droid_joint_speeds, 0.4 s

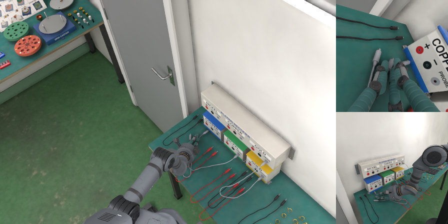R joints -29 97 92 76 3 -58 109, 476 -486 821, 48 -74 -47, 25 -40 88, 13. Torso joints 845. Base. Camera -430 100 2564, 53 -27 -80, -60 -79 -14

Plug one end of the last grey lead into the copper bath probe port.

[-0.19, 0.15, -0.24, 0.24, 0.23, 0.01, -0.06, 1.00, 0.000, 0.000, 0.000, 0.000]
